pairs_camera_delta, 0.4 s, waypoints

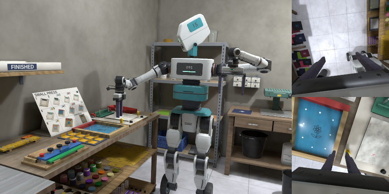R -195 134 1765, -3 99 16, 28 -15 95, 41. L 551 -28 1562, -3 99 15, -92 -8 37, 128. Base. Camera 1275, 3 -99 -15

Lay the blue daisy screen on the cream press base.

R: position x=-60 y=+19 z=+3 rotation rx=-0.6 ry=+7.4 rz=+1.3 | L: position x=+0 y=+0 z=+0 | base forward=+0 left=+0 turn_left=+0.0
